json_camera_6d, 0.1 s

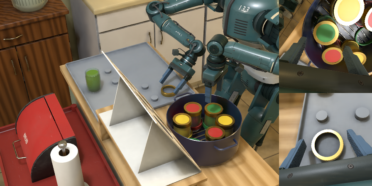R 131 -31 1868, -60 80 5, -58 -48 66, 87. L 278 2 1575, 4 80 60, -59 50 -64, 78. Base. Camera 1141, -5 -80 -60
{"right": {"position": [0.131, -0.031, 1.868], "rotation": [-0.551, -0.371, -0.748, -0.578, -0.477, 0.662], "gripper": 0.087}, "left": {"position": [0.278, 0.002, 1.575], "rotation": [0.809, 0.322, -0.492, -0.586, 0.502, -0.636], "gripper": 0.078}, "base": [0.000, 0.000, 0.000]}

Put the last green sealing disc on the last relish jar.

{"right": {"position": [0.130, -0.051, 1.853], "rotation": [-0.551, -0.371, -0.748, -0.578, -0.477, 0.662], "gripper": 0.087}, "left": {"position": [0.278, 0.002, 1.575], "rotation": [0.809, 0.323, -0.491, -0.586, 0.502, -0.636], "gripper": 0.078}, "base": [0.000, 0.000, 0.000]}
